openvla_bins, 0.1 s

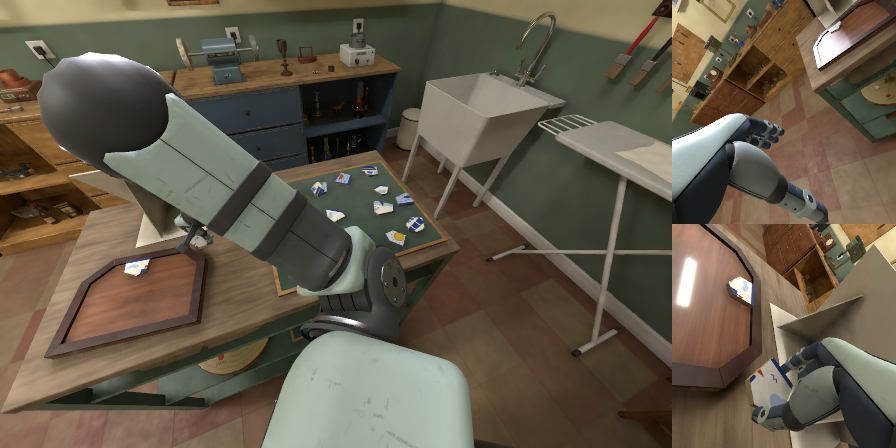R -370 35 610, -3 59 81, -91 -34 22, 31, tips 13 8 105, 13 66 105, 6 38 52, -8 36 47. L -459 449 7, -1 64 77, 70 55 -45, 81, tips 13 10 103, 18 -89 104, 3 -90 105, -11 -90 102. Base. Head -75 50. Camera 567, 0 -64 -77

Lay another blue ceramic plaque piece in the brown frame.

112 135 122 128 141 149 49 128 128 128 128 128 128 128 128 128 128 128 128 128 128 128 128 128 128 255 128 128 128 128 128 128 128 128 128 128 128 128 128 128 128 128 128
